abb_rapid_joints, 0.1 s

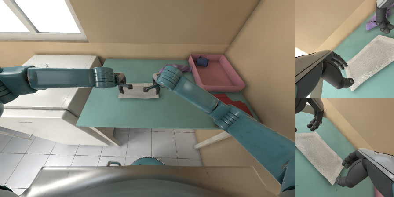R joints 53 18 -56 109 16 -93 54, 519 -48 903, 7 1 -100, 99 11 7, 40, tips 15 19 124, 21 74 125, 4 75 125. L joints 91 40 -100 115 36 -74 89, 524 141 902, 7 0 -100, -100 -3 -7, 40, tips 15 -20 124, 21 -74 125, 4 -75 125. Torso joints 288. Base. Head 0 55. Camera 148 0 1333, 57 0 -82, 0 -100 0
T_ROB_R: MoveAbsJ [53.2,18.2,-56.4,109.3,15.8,-92.6,54.2], vmax, fine, tool0;
T_ROB_R: g_MoveTo 40.2;
T_ROB_R: Set_thumb [15.2,19.1,123.9];
T_ROB_R: Set_index [21.4,73.9,125.4];
T_ROB_R: Set_middle [3.9,74.5,125.2];
T_ROB_L: MoveAbsJ [90.7,39.9,-100.5,115.3,36.1,-74.0,89.1], vmax, fine, tool0;
T_ROB_L: g_MoveTo 39.6;
T_ROB_L: Set_thumb [15.0,-19.7,123.9];
T_ROB_L: Set_index [20.8,-74.0,125.4];
T_ROB_L: Set_middle [3.9,-74.6,125.0];
Set_torso [288.4];
Set_base [0.0,0.0,0.0];
Set_head [0.0,54.9];

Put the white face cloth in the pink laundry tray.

T_ROB_R: MoveAbsJ [53.2,18.1,-56.4,108.9,15.9,-92.5,54.1], vmax, fine, tool0;
T_ROB_R: g_MoveTo 40.3;
T_ROB_R: Set_thumb [15.3,18.8,123.9];
T_ROB_R: Set_index [21.3,74.0,125.4];
T_ROB_R: Set_middle [3.9,74.6,125.1];
T_ROB_L: MoveAbsJ [90.6,39.8,-100.5,114.9,36.4,-73.7,88.7], vmax, fine, tool0;
T_ROB_L: g_MoveTo 39.7;
T_ROB_L: Set_thumb [15.1,-19.5,123.9];
T_ROB_L: Set_index [20.8,-74.1,125.3];
T_ROB_L: Set_middle [3.9,-74.7,124.9];
Set_base [0.2,0.0,0.0];
